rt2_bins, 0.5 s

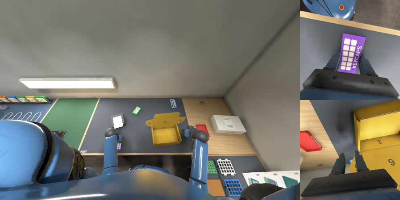R 465 -223 138, 51 14 -85, -27 96 0, 32. L 311 320 14, 0 0 -100, -15 99 0, 55. Base. Camera 105 12 925, 62 10 -78, 16 -99 0

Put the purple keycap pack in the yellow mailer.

0 128 128 128 128 128 128 169 129 107 160 128 128 107 113 128 128 128
